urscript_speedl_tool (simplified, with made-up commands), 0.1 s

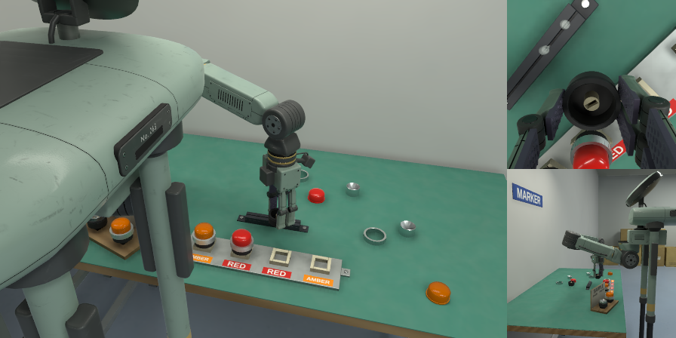R 66 627 819, 0 100 1, 47 1 -88, 47. Base. Camera 716, 0 52 85, 100 -1 0

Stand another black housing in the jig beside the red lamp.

speedl(in_tool([-0.118, 0.167, 0.063, 0.00, 0.00, -0.71]), a=5)
rq_move(171)
set_base([0.000, 0.000, 0.00])
